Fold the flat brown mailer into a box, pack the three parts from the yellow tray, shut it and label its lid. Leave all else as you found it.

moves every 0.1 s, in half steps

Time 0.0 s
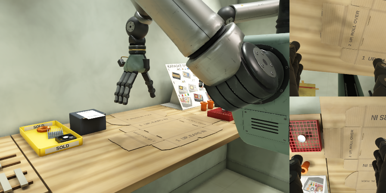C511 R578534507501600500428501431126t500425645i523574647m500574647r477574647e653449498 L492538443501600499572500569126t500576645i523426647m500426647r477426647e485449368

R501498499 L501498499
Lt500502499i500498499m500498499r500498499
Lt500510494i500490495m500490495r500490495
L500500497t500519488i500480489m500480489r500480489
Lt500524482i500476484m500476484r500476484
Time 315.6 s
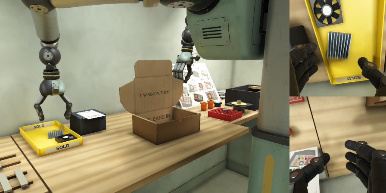C511 R548534544487599491421485440027t500476645i523521646m500521646r477522647e628439550 L409561461500600500411500455074t500547645i523455647m500455647r477455647e434461397

hold
L501496499500506500500t500502500i500498500m500498500r500498500
L499492499500536500500t500504500i500497500m500496500r500497500
L496488496500566500500i500497500m500497500r500497500
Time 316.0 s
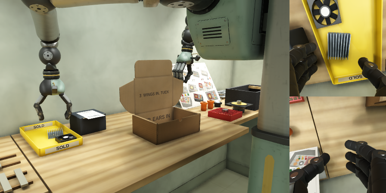C511 R548534544487599491421485440027t500476645i523521646m500521646r477522647e628439550 L409561461500600500408500460075t500547645i523454647m500454647r477454647e434461397

L495486494500580500500
L493488495500584500500t500501500
L493492495500586500500
L493496495499586501500e499482514
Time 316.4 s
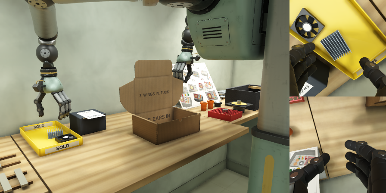C511 R548534544487599491421485440027t500476645i523521646m500521646r477522647e628439550 L407559460501600500404500527080t500550645i523452647m500452647r477452647e434458397

L493498495500584503500
L493502495501582501500
L492510494500582500500
L490514495500580500500
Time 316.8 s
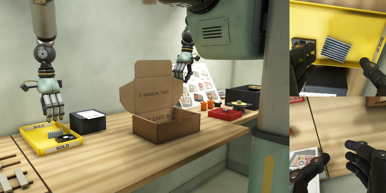C511 R548534544487599491421485440027t500476645i523521646m500521646r477522647e628439550 L405559459500600500431500572080t500550645i523452647m500452647r477452647e434455398

L494508497500550500500
L500502497500518500500
hold
hold
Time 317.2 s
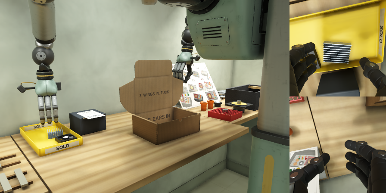C511 R548534544487599491421485440027t500476645i523521646m500521646r477522647e628439550 L404561459501600500456500590080t500550645i523452647m500452647r477452647e434455399

L504492499500464500500t500498500i500502500m500501500r500502500
L507486502500430500500t500497500i500501500r500501500
L510486502500418500500t500489500i500505500m500505500r500505500e499502501
L510488502500416500500t500498500i500502500m500502500r500502500
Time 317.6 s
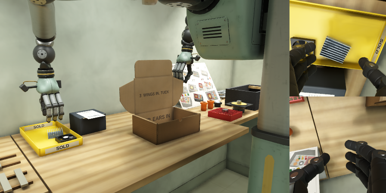C511 R548534544487599491421485440027t500476645i523521646m500521646r477522647e628439550 L405559459500600500424500565076t500547645i523454647m500453647r477454647e434456398

L510492502500418500500t500494500i500504500m500504500r500504500
L510496502500416500500t500503500i500499500m500500499r500499500
L511500503500416500500i500499500m500499500r500499500
L513504502501418499500i500499500m500499500r500499500
